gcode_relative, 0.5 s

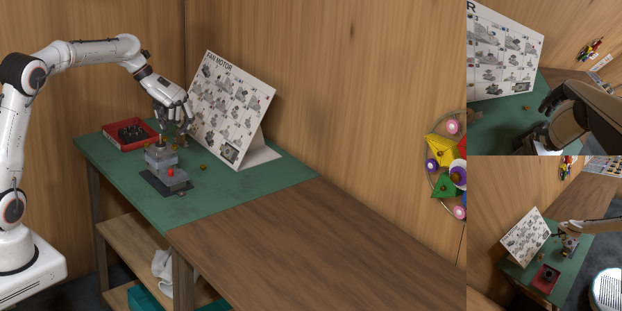R 685 26 160, 2 -2 -100, 48 -88 2, 37, tips 21 39 177, 34 96 178, 8 98 178, -14 58 88, -31 57 78. Camera -600 -1577 1217, 61 62 -49, 72 -69 2

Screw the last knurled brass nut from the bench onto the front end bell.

G91 G1 X60.4 Y-55.0 Z-51.8 A1.0 B0.7 C-7.7 S35.8
M100 (ring) 0.1 -0.3 4.7
M100 (little) 0.0 -0.6 2.9
